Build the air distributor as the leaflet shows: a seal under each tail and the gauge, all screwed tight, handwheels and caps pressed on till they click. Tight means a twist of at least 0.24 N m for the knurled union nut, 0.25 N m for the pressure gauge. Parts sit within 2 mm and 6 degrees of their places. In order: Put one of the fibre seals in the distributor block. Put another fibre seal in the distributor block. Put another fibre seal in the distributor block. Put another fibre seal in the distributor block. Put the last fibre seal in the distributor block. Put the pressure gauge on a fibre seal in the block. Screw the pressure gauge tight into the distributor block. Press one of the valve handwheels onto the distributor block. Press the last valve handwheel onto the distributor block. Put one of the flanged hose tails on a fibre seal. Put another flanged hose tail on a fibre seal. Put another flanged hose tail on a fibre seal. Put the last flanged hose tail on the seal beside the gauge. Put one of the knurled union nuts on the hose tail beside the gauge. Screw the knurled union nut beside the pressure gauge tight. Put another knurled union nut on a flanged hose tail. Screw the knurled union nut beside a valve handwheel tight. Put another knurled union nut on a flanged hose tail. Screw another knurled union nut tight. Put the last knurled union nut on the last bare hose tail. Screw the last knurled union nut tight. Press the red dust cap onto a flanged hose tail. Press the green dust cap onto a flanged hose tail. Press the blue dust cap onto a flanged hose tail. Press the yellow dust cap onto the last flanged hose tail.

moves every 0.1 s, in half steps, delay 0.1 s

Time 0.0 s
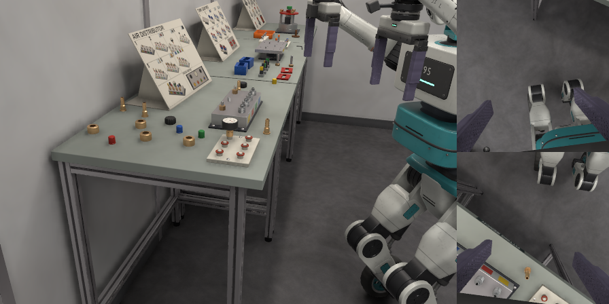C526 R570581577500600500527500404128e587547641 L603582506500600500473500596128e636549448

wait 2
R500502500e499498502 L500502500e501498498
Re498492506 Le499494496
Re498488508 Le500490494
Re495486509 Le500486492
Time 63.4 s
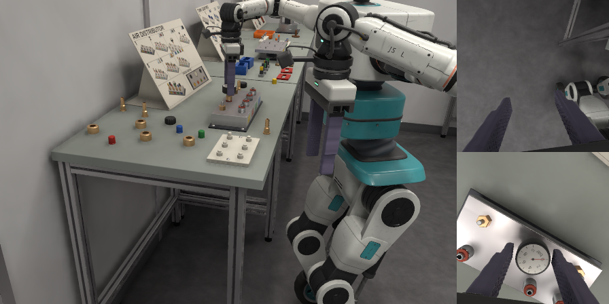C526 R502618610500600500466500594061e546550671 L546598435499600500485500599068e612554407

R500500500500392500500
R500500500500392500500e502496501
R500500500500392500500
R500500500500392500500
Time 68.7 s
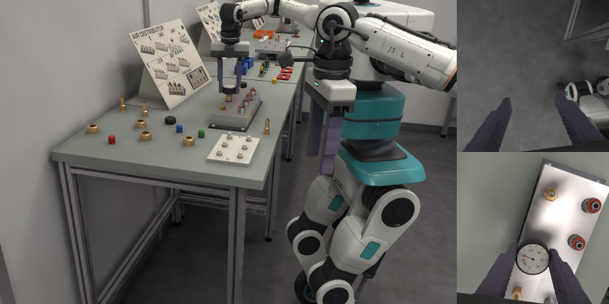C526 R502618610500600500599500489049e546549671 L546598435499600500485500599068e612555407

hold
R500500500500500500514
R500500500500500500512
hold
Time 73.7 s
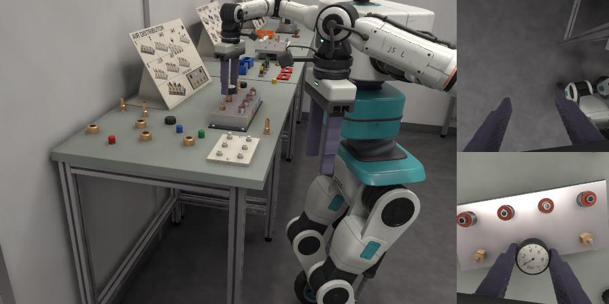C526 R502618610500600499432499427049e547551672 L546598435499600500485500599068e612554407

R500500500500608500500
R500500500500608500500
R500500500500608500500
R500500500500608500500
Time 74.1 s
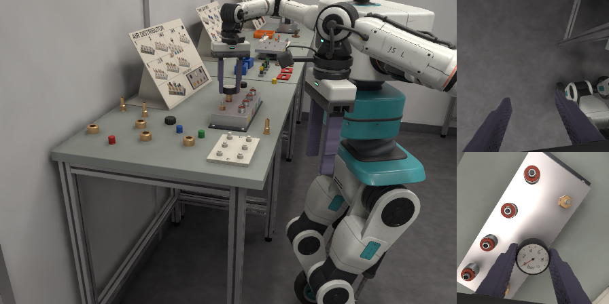C526 R502618610499600500401499490049e547550671 L546598435499600500485500599068e612554407

R500500500500606500500
R500500500500606500500e500494500
R500500500500608500500
R500500500500608500500
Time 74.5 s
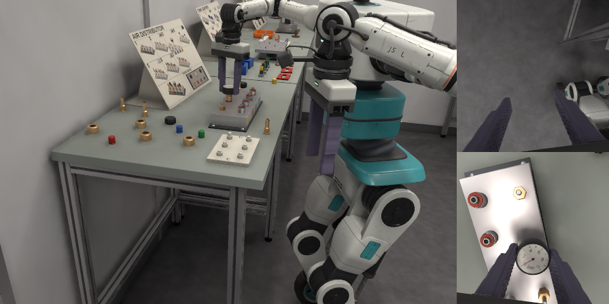C526 R502618610499600500424499565049e546550671 L546598435499600500485500599068e612554407

R500500500500608500500
R500500500500608500500
R500500500500606500500e500496500
R500500500500606500500
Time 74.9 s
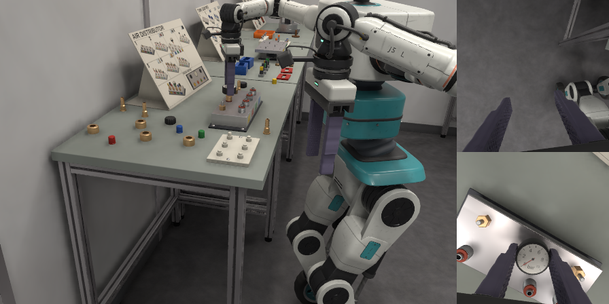C526 R502618610500600501496499600049e546550671 L546598435499600500485500599068e612554407

R500500500500608500500
R500500500500608500500
R500500500500608500500e502494501
R500500500500606500500
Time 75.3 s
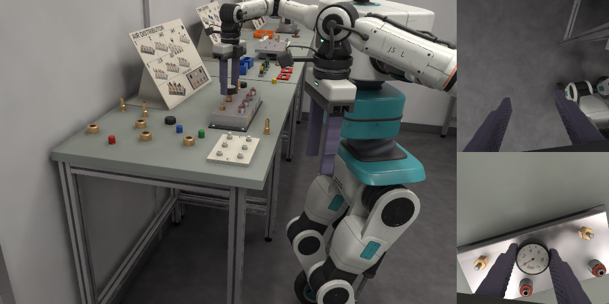C526 R502618610501600500570499571049e546550671 L546598435499600500485500599068e612554407

R500500500500606500500
R500500500500604500500
R500500500500572500500
R500500500500528500500
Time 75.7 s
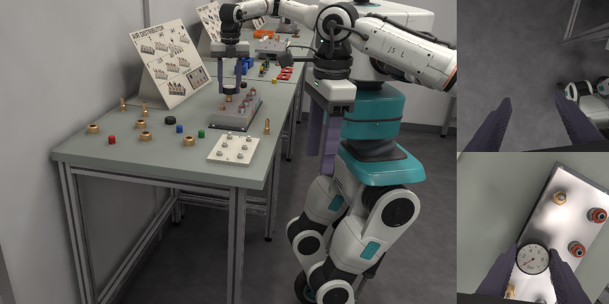C526 R502618610501600500600499499049e546550671 L546598435499600500485500599068e612555407

hold
hold
R500500500500500500515
R500500500500500500512
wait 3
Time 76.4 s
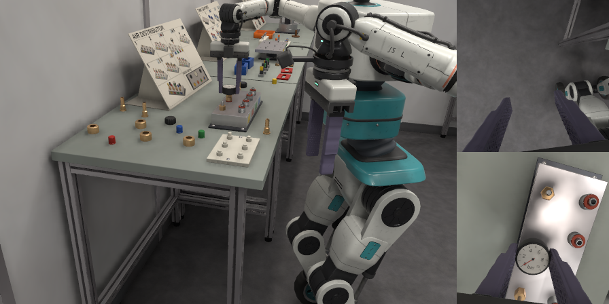C526 R502618610501600500599499487049e546550671 L546598435499600500485500599068e612555407

hold
R500500500500482500500
R500500500500440500500
R500500500500406500500e500496500
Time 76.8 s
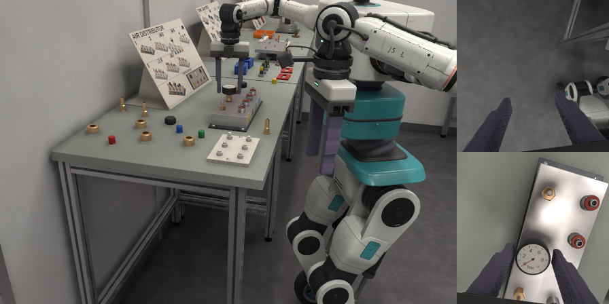C526 R502618610501600500600499492061e546550671 L546598435499600500485500599068e612555407

R500500500500392500500
R500500500500390500500
R502502501500390500500
R500500500499390502500
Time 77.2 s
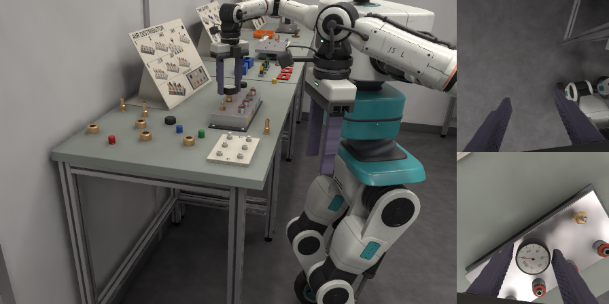C526 R502618610501600500577499564061e546550671 L546598435499600500485500599068e612555407

R499500502500390500500e502494501
R499500502500392500500
R498500499500392500500
R500500500500390500500
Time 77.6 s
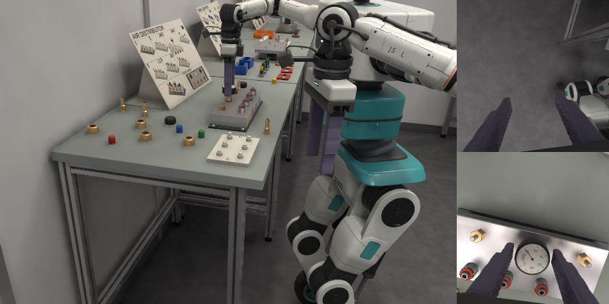C526 R502618610500600501505499600061e546549671 L546598435499600500485500599068e612555407

R500500500500390500500
R500500500500390500500
R500500500500390500500e502496501
R500500500500390500500
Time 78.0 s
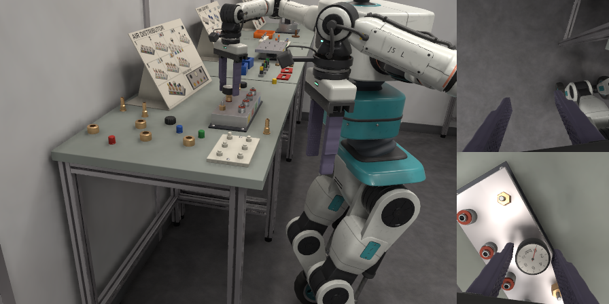C526 R502618610500600500429499570061e546551671 L546598435499600500485500599068e612555407

R501500498500390500500
R500500500500392500500
R500500500500392500500
R500500500501390498500e501496502
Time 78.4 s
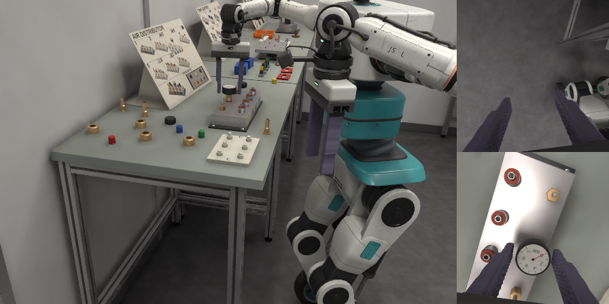C526 R502618610499600500400499494061e547550672 L546598435499600500485500599068e612554407

R500500500501390498500
R500500500500390500500
R500500500500390500500
R500500500500390500500
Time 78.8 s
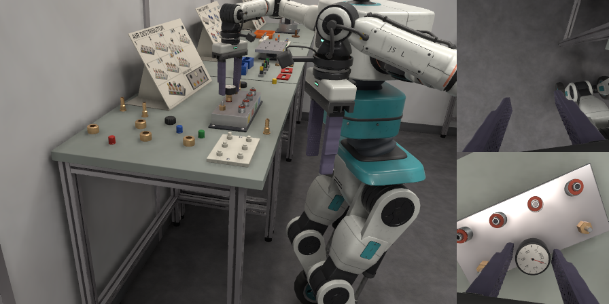C526 R502618610500600499446499416061e547551672 L546598435499600500485500599068e612554407

R500500500500392500500e499494498
R500500500500392500500
R500498500500390500500
R500500500500406500500
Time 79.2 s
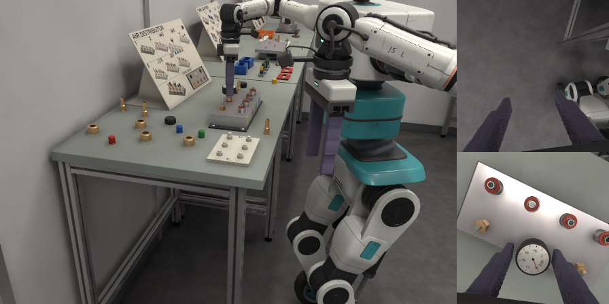C526 R502618610500600499515499401061e547550671 L546598435500600500485500599068e612554407

R500500500500450500500
hold
hold
R500500500502500501478
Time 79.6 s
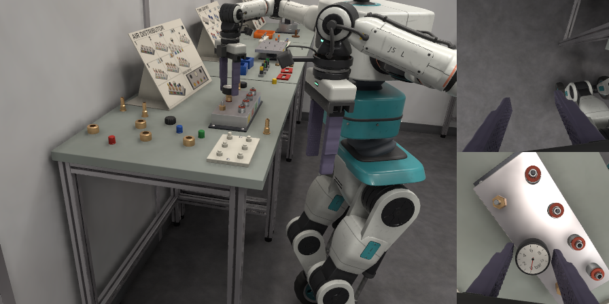C526 R502618610501600499555499417061e546551671 L546598435499600500485500599068e612554407

hold
hold
hold
hold
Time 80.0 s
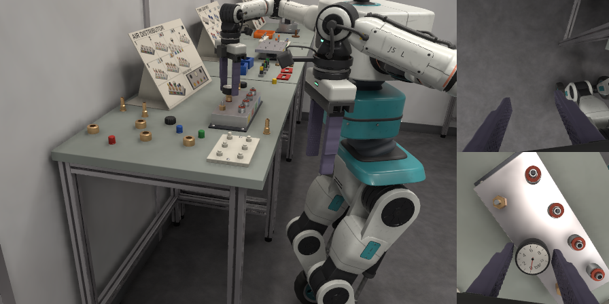C526 R503618610500600500556500417061e546551671 L546598435499600500485500599068e612554407

hold
R500500500498516499500
R500500500498558499500
R500500500500592500500
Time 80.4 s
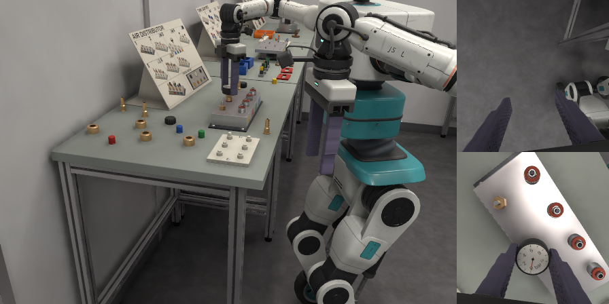C526 R502618610500600500552500414049e546551671 L546598435499600500485500599068e612554407

R500500500500602500500
R500500500500602500500e502494501
R500500500500604500500
R500502500500604500500
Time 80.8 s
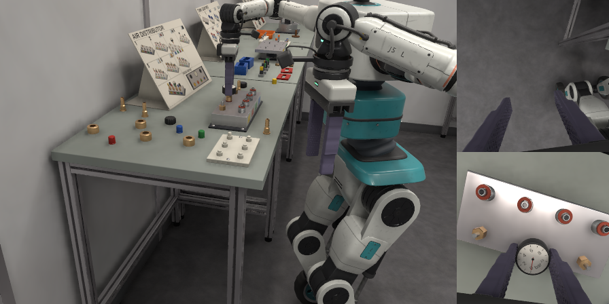C526 R502618610500600500481500402049e546550671 L546598435500600500485500599068e612554407

R500502500500604500500
R500502500499604502500
R500502500499604502500e501496498
R500502500500604500500
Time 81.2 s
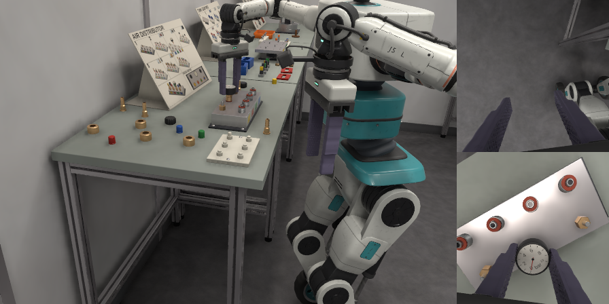C526 R502618610500600500417500445049e546551671 L546598435499600500485500599068e612554407

R500502500500604500500
R500502500500604500500
R500502500500604500500
R500502500500604500500e503494503
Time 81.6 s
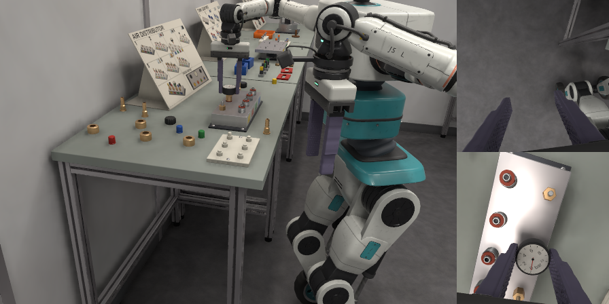C526 R502618610500600500402500520049e546550671 L546598435499600500485500599068e612554407

R500502500500604500500
R500502500500604500500
R500502500500604500500
R500502500500602500500
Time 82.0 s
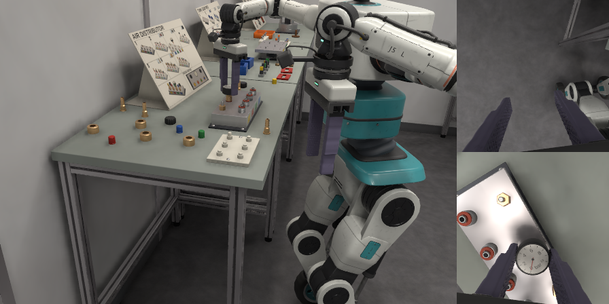C526 R502618610500600500446500584049e546550671 L546598435499600500485500599068e612554407

R500502500500604500500
R502502501502604501500e500494500
R502502501502604501500
R500502500500594500500
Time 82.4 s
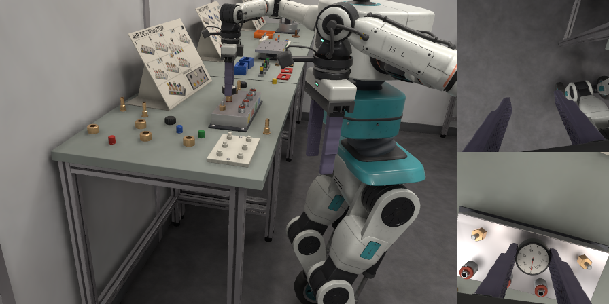C526 R502618610500600500521500598049e546550671 L546598435499600500485500599068e612554407

R500502500500570500500
R500502500500552500500
R500502500500546500500
R500502500500546500500
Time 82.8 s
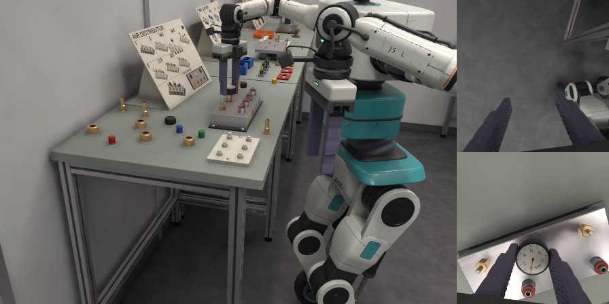C526 R502618610500600500570500572049e546550671 L546598435499600500485500599068e612554407

R500500500500546500500
R500500500500546500500
R500500500500548500500
R499500502500542500500e502494501
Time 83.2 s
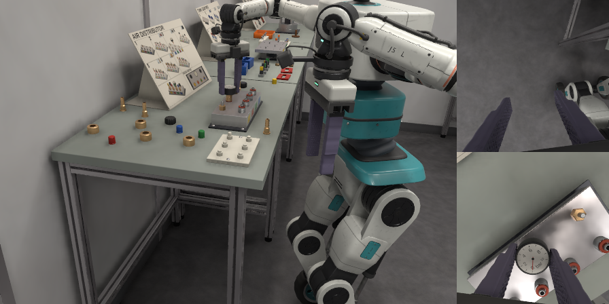C526 R502618610500600500591500542050e546550671 L546598435499600500485500599068e612554407

R500500500501524498500
hold
hold
R500500500500502500515
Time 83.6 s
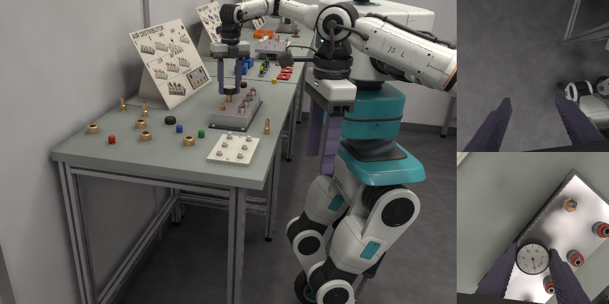C526 R502618610500600500596500530049e546549671 L546598435499600500485500599068e612554407

R500500500500502500512
hold
hold
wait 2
R500494500
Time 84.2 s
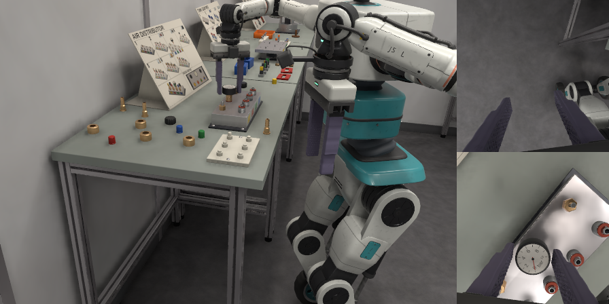C526 R502618610500600500596500529061e546549671 L546598435499600500485500599068e612554407

R500478500
R494458498500498500494
R484442491500496500500
R464446480500492500500
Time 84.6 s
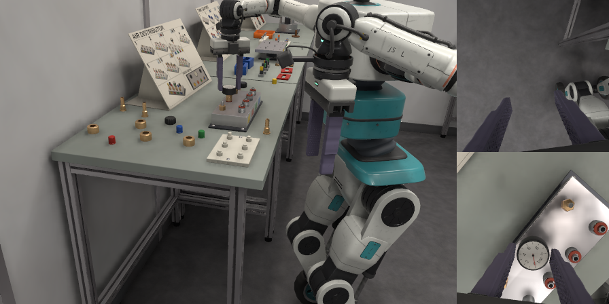C526 R502614610500600500596500529055e546548671 L546598435499600500485500599068e612554407

R437472466501486498500
R419498455501482498500
R416518452500482500500e432486444
R417526455499482502500e437492441
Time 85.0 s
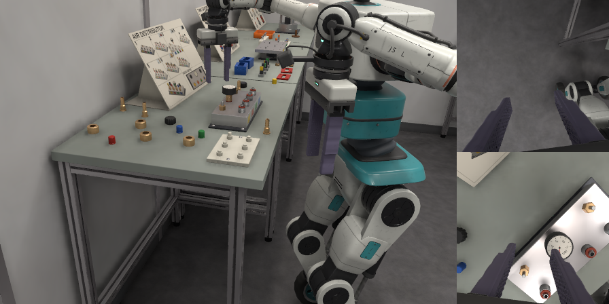C526 R487607602501600500592499540055e531543659 L546598435500600500485500599068e612554407

R416530457499484502500e442502441
R416536457499484502500e444508437
R416538457499482504500
R418540457501482504500
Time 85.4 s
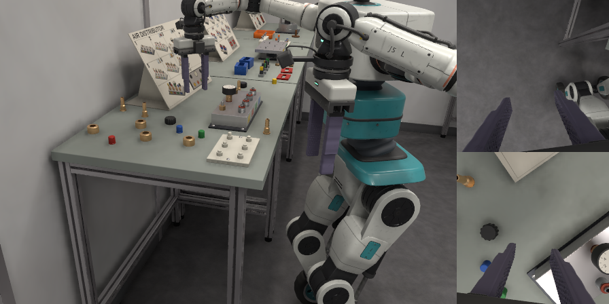C526 R472613593502600500587498550055e521544648 L546598435499600500485500599068e612554407

R424544461501486502500
R435546466499492502500
R458540478499496502500
R478530490
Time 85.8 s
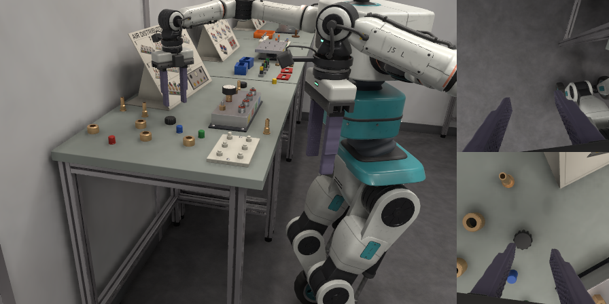C526 R456622583502600500581498558055e511548632 L546598435499600500485500599068e612554407

R490514497499498504500
hold
R499500502
hold
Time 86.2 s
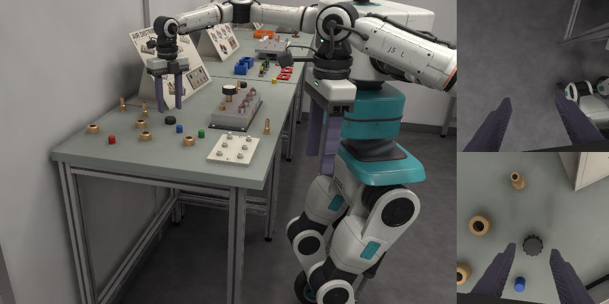C526 R453626582501600500580500560055e510550630 L546598435499600500485500599068e612554407

R500506500
R500518500
R500530500502500501500
R500536500
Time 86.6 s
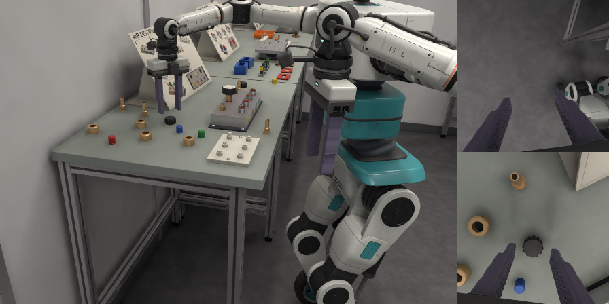C526 R453627582500600500580500560055e510551630 L546598435499600500485500599068e612554407

R500536500
R499532502
R500522500
R500510500
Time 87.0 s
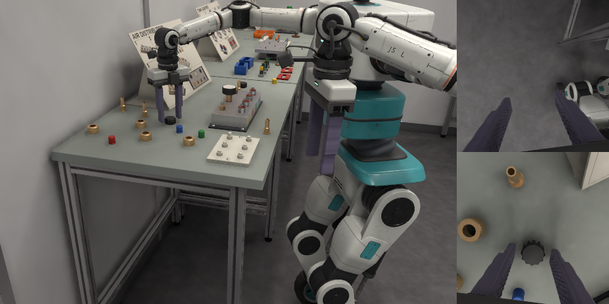C526 R453635582500600501580500560055e510555629 L546598435499600500485500599068e612554407

R500502500
R500500500500500500469
hold
hold
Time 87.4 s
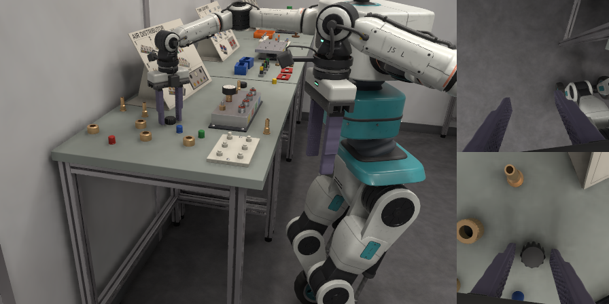C526 R453636582500600501580500560054e510555629 L546598435499600500485500599068e612554407

hold
hold
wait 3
R502482501498498499500
R510464501
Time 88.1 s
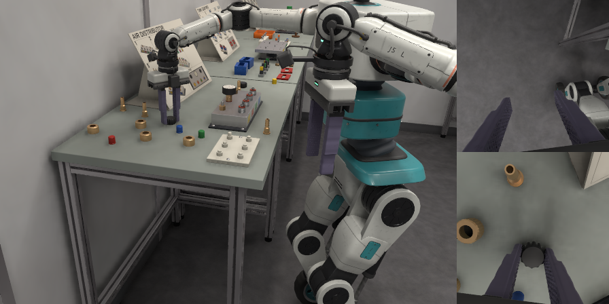C526 R453636582500600501580500560035e510555629 L546598435499600500485500599068e612554407

R532450503498494501500
R557446505500490500500
R573446507501484498500
R583450508501478498500e533468553
